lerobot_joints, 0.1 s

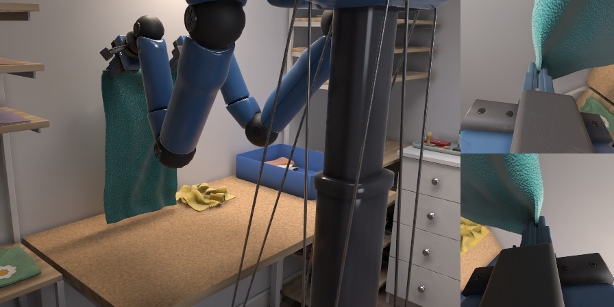R joints -22 30 126 -18 -99 -81, 620 -75 488, 85 1 -53, 53 1 85, 4. L joints -13 28 130 -12 -100 -85, 619 139 488, 85 2 -53, -53 0 -85, 4. Torso joints 726. Base. Camera -632 842 615, 70 -66 -26, -68 -73 1
{"right_j1.pos": -21.6, "right_j2.pos": 29.6, "right_j3.pos": 125.8, "right_j4.pos": -17.9, "right_j5.pos": -98.7, "right_j6.pos": -81.4, "right_grip.pos": 4, "left_j1.pos": -13.0, "left_j2.pos": 28.0, "left_j3.pos": 129.5, "left_j4.pos": -12.2, "left_j5.pos": -100.0, "left_j6.pos": -85.1, "left_grip.pos": 5, "t1.pos": 726.0, "forward.pos": 0.0, "left.pos": 0.0, "turn_left.pos": 0.0}

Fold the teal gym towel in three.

{"right_j1.pos": -21.6, "right_j2.pos": 29.5, "right_j3.pos": 125.8, "right_j4.pos": -18.0, "right_j5.pos": -98.6, "right_j6.pos": -81.5, "right_grip.pos": 0, "left_j1.pos": -13.0, "left_j2.pos": 28.0, "left_j3.pos": 129.6, "left_j4.pos": -12.2, "left_j5.pos": -99.9, "left_j6.pos": -84.9, "left_grip.pos": 0, "t1.pos": 726.0, "forward.pos": 0.0, "left.pos": 0.0, "turn_left.pos": 0.0}
